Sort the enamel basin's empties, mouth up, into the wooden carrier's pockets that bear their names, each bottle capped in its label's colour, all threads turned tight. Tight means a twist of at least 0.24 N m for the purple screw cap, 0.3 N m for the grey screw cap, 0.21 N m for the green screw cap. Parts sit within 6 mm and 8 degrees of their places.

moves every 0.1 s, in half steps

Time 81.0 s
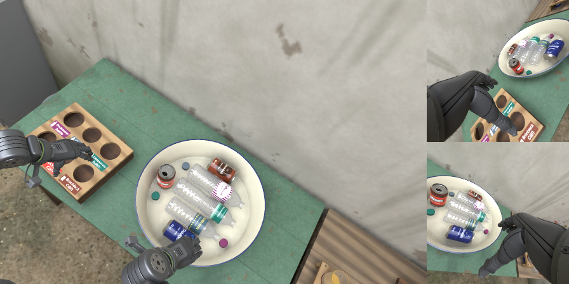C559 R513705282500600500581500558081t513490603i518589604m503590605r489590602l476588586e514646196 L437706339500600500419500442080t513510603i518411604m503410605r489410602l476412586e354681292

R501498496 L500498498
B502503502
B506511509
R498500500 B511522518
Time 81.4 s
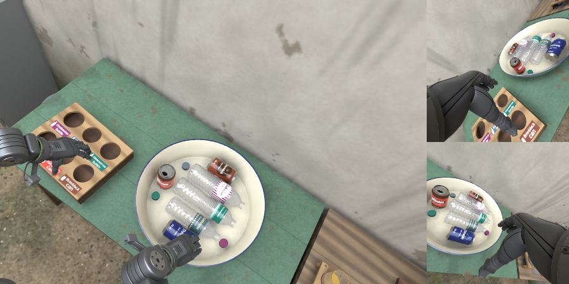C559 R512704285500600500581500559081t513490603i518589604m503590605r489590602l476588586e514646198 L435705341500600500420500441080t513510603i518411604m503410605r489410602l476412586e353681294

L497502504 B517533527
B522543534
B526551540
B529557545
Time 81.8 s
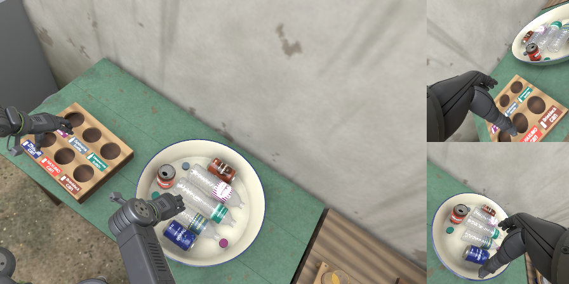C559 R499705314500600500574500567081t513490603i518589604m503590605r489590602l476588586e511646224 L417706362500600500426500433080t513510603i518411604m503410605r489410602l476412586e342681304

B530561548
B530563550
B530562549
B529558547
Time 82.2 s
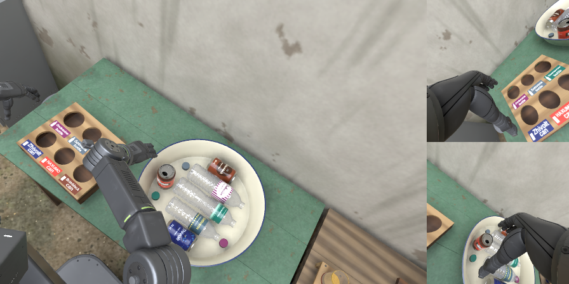C559 R476705350500600500564500577081t513490603i518589604m503590605r489590602l476588586e501646262 L388706386500600500436500423080t513510603i518411604m503410605r489410602l476412586e322681318

B526552542
B522545536
B518536528
B514525520
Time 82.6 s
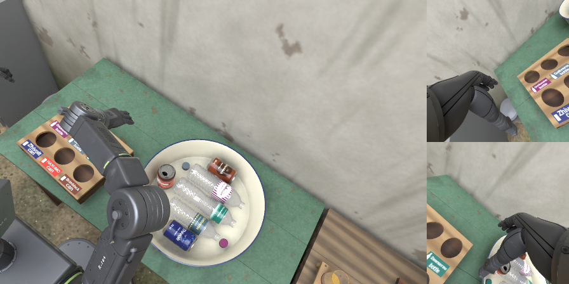C559 R457705373500600500556500583081t513490603i518589604m503590605r489590602l476588586e490646290 L367706400500600500444500417080t513510603i518411604m503410605r489410602l476412586e306681327

B508514512
hold
hold
hold
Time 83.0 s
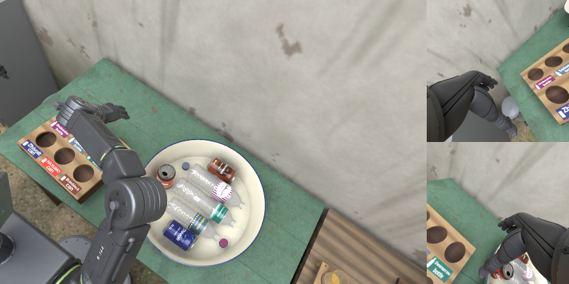C559 R456704375500600500555500583081t513490603i518589604m503590605r489590602l476588586e488646295 L365705401500600500445500417080t513510603i518411604m503410605r489410602l476412586e303681328

L498500500
hold
hold
hold
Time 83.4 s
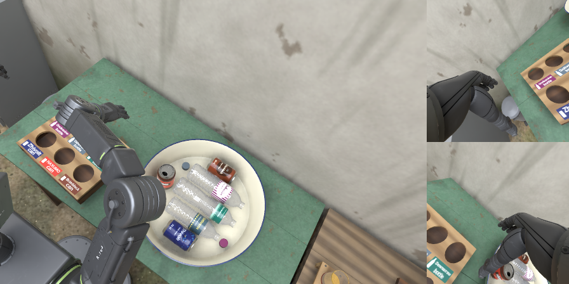C559 R455705376500600500555500583081t513490603i518589604m503590605r489590602l476588586e487646295 L364706402500600500445500417080t513510603i518411604m503410605r489410602l476412586e303681329

hold
hold
hold
hold
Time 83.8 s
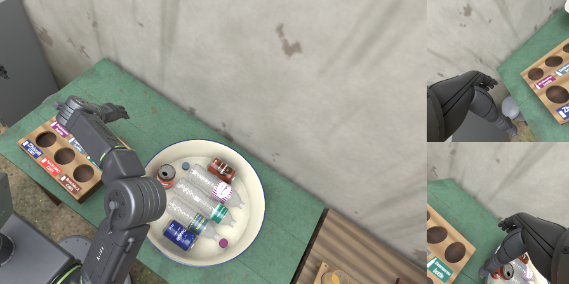C559 R455705375500600500555500583081t513490603i518589604m503590605r489590602l476588586e488646295 L364706402500600500445500417080t513510603i518411604m503410605r489410602l476412586e303681329

R500494498 L500494498
R501482496e500484502 L501480496e500484500
R501462496e500466502 L501462496e500466502
R501444496e500448500 L501444496e500448502
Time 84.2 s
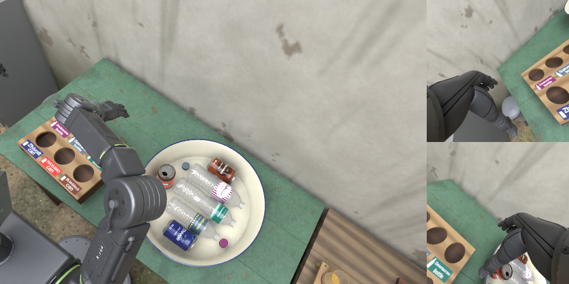C559 R455701375500600500555500583081t513490603i518589604m503590605r489590602l476588586e488644295 L364703402500600500445500417080t513510603i518411604m503410605r489410602l476412586e303680329

R501430496e498440500 L501432496e501440504
R501430496e498438500 L501430496e501438504
R502430498e498438500 L500430498e501438504
R502440498e500440502 L500440498e500440502
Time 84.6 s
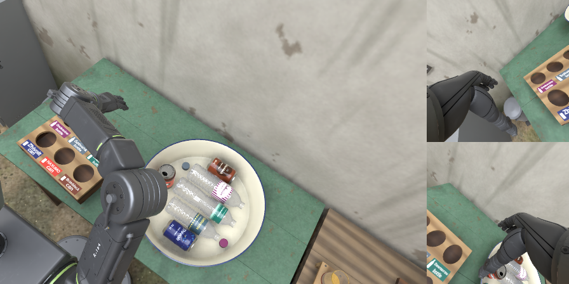C559 R455691375500600500555500583081t513490603i518589604m503590605r489590602l476588586e488635295 L364692402500600500445500417080t513510603i518411604m503410605r489410602l476412586e303671329

R500456498e499448504 L500454498e500446498
hold
hold
R501496496
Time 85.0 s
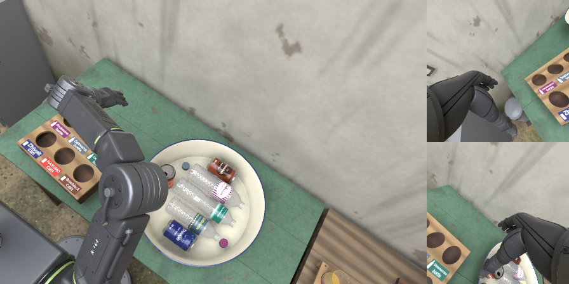C559 R455687375500600500555500583081t513490603i518589604m503590605r489590602l476588586e487628295 L364688402500600500445500417080t513510603i518411604m503410605r489410602l476412586e303664329

hold
hold
L505498497
L514496500501508494500
L537494508505520483500e497536530
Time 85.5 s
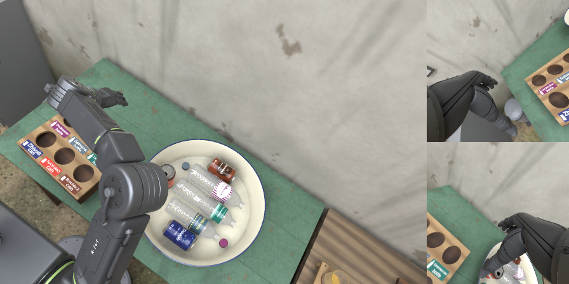C559 R455687375500600500555500583081t513490603i518589604m503590605r489590602l476588586e488628295 L365688402501600500443500418080t513510603i518411604m503410605r489410602l476412586e303664329

L572484517511536467500e501562557
L612470524517554454500e510588589
L652446524527572446500e530594618
L688416513536586441500e558582645
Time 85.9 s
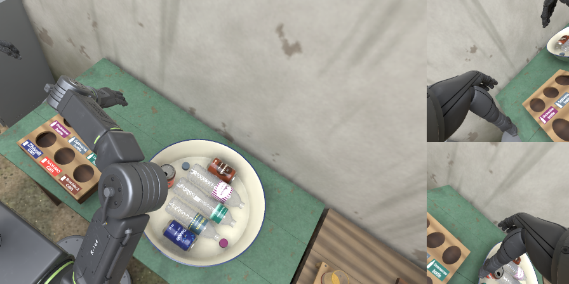C559 R455687375500600500555500583081t513490603i518589604m503590605r489590602l476588586e488628295 L382684406525597505425522437080t513510603i518411604m503410605r489410602l476412586e304675340

L715386495546592440500e587560655
Re500502502 L728360469553594444500e609528657
L721346444556588450500e624494641
L701344422557578460500e623462617
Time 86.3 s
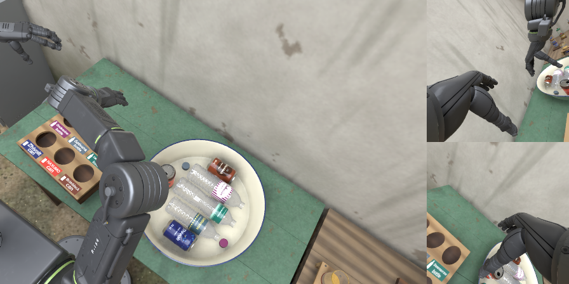C559 R455687376500600500555500583081t513490603i518589604m503590605r489590602l476588586e488628295 L416664402554584509418555487080t513510603i518411604m503410605r489410602l476412586e319682363

L668360413551564470500e612448588
L626390419542548478500e588446558
L582426440529530484500e558460533
L544460464516516490500
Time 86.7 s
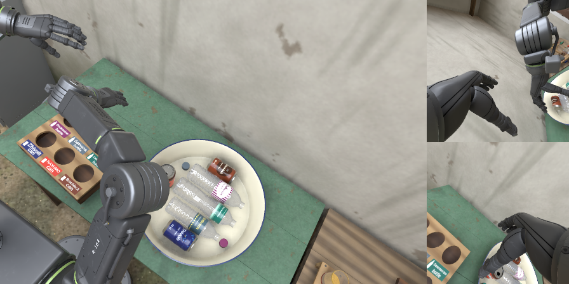C559 R455687375500600500555500583081t513490603i518589604m503590605r489590602l476588586e488628295 L436647391566575510425563519080t513510603i518411604m503410605r489410602l476412586e334675374

hold
hold
hold
hold
L501498496
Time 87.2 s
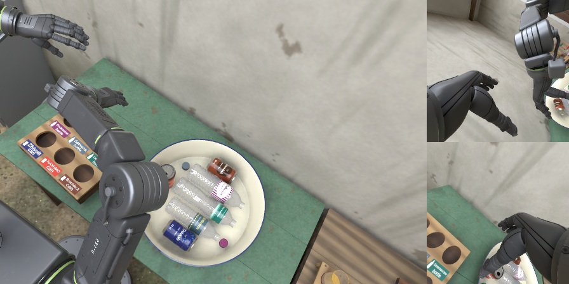C559 R455687375500600500555500583081t513490603i518589604m503590605r489590602l476588586e488628295 L437646390567573510426564522080t513510603i518411604m503410605r489410602l476412586e335673375

hold
hold
L499496494
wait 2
L501498494
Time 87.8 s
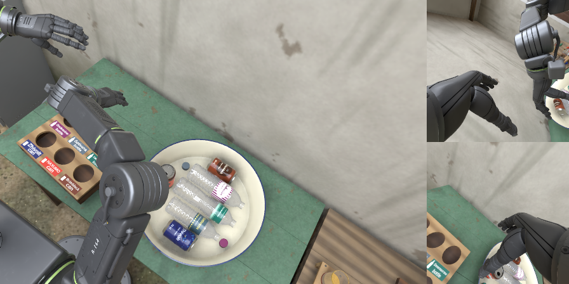C559 R455687375500600500555500583081t513490603i518589604m503590605r489590602l476588586e488628295 L437645390567573510426564522080t513510603i518411604m503410605r489410602l476412586e335673375

hold
hold
L512492488499498504500t500497501i500504501m500504500r500504500l500503502
L524484477500498510500t500491501i500509501m500509500r500510500l500507504
L531480470500498512500t500488501i500513501m500512500r500512500l500509504
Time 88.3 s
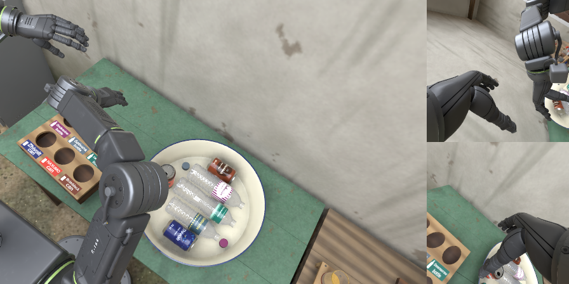C559 R455687375500600500555500583081t513490603i518589604m503590605r489590602l476588586e488628295 L438644389565575511425562521074t513504605i518418606m503417605r490417602l476417588e336672376

L533478471500498512500t500488500i500512500m500512500r500512500l501510504
L524484477500498510500t500489500i500511500m500512500r500512500l501509502
Lt500495500i500502500m500502500r500506500
Lt501478497i500511499m500507499r500505500l500505500
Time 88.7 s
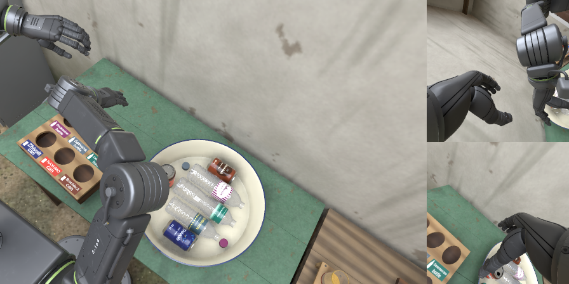C559 R455687375500600500555500583081t513490603i518589604m503590605r489590602l476588586e488628295 L442642386561578511421558521051t513492605i518429606m503427605r490429602l477428591e341668377

Lt500496500i500503500m500504500
Lt501484497i500509499m500507499
Lt499507501i500497500m500501500
Li500497500
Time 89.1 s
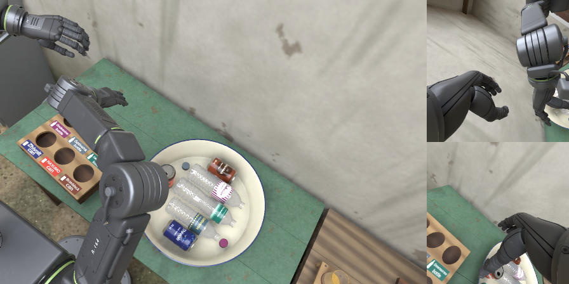C559 R455687375500600500555500583081t513490603i518589604m503590605r489590602l476588586e488628295 L442642386561579511421558520036t513483604i518435605m503433605r490431602l477430591e341668377

hold
Lt500504500
hold
L503500496
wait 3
